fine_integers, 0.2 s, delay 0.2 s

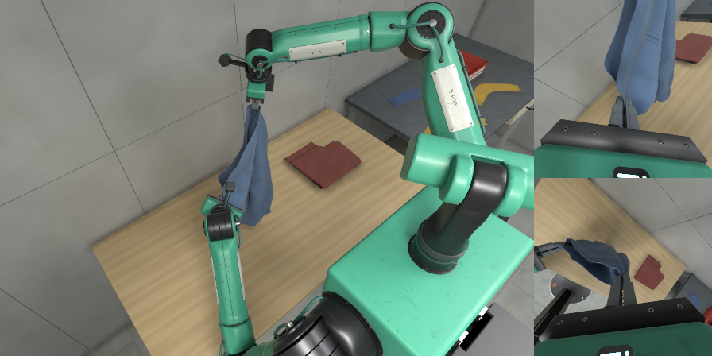R 673 -92 666, 27 -9 -96, 70 -67 26, 3. L 619 97 413, 71 -43 -55, -69 -56 -45, 4. Base. Camera 7 396 1287, 51 -41 -76, -63 -78 -1
67330,-9235,66587,26885,11689,3081,334,61880,9735,41270,-23320,14634,-14823,350,0,0,0

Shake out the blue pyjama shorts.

67857,-10547,65109,25370,13669,3632,451,63611,11693,43026,-22600,16071,-12578,511,-4,-18,-2
